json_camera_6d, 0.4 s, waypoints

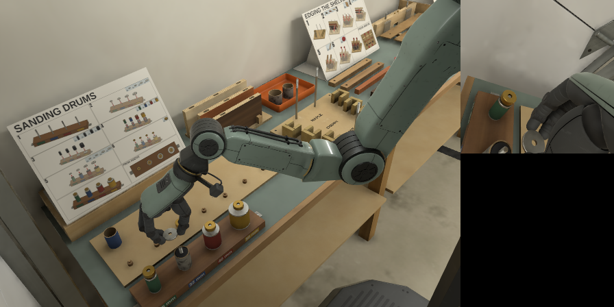R -144 187 877, 7 77 63, -96 23 -18, 28, tips 20 31 148, 31 78 150, 8 79 149, -13 51 67. Base. Camera 815, -9 -77 -63
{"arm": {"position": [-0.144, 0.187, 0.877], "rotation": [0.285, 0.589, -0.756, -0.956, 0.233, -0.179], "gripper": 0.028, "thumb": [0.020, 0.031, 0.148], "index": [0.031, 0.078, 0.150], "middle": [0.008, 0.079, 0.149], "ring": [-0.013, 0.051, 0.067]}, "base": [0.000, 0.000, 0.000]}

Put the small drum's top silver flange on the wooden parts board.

{"arm": {"position": [-0.206, 0.174, 0.939], "rotation": [0.279, 0.588, -0.759, -0.958, 0.227, -0.177], "gripper": 0.013, "thumb": [0.021, 0.047, 0.145], "index": [0.030, 0.070, 0.148], "middle": [0.008, 0.073, 0.147], "ring": [-0.013, 0.051, 0.067]}, "base": [0.000, 0.000, 0.000]}
